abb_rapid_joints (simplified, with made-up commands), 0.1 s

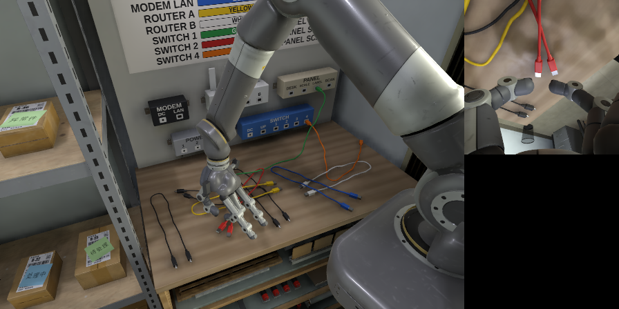R joints -10 45 5 110 -3 37 158, 513 158 58, -13 10 -99, -92 -38 8, 21, tips 0 -23 158, 30 125 157, 0 21 160, -30 124 157. Torso joints 884. Base. Camera 2 438 711, 68 -44 -59, -56 -82 -4
MoveAbsJ [-10.5,44.8,5.5,109.6,-3.0,36.8,157.6], v10, fine, tool0;
g_MoveTo 21.2;
Set_thumb [0.0,-23.5,158.1];
Set_index [30.3,124.7,156.8];
Set_middle [0.0,21.0,159.8];
Set_ring [-30.3,124.5,157.2];
Set_torso [884.3];
Set_base [0.0,0.0,0.0];

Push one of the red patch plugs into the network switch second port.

MoveAbsJ [-10.9,48.2,4.0,108.1,-0.4,34.6,155.4], v150, fine, tool0;
Set_thumb [0.0,-23.4,158.2];
Set_index [30.3,124.7,156.9];
Set_middle [0.0,21.4,159.7];
Set_ring [-30.3,124.6,157.4];
Set_torso [885.2];
